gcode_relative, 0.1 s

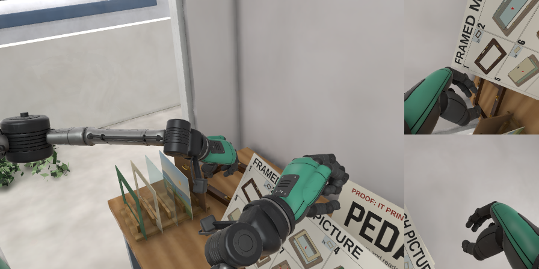R 533 -340 366, 74 -42 -52, 64 25 72, 24, tips 15 27 124, 24 66 125, 6 66 125, -10 40 66, -21 39 60. L 627 -22 229, 30 44 -84, -84 54 -2, 25, tips 15 -27 124, 24 -67 125, 6 -66 125, -10 -40 66, -22 -39 60. Base. Camera 84 -484 714, 65 60 -46, 65 -76 -8

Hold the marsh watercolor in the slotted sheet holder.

T1 G91 G1 X-9.7 Y2.1 Z-18.8 A8.0 B4.4 C-1.6 S24.7
T2 G91 G1 X-0.6 Y0.5 Z0.4
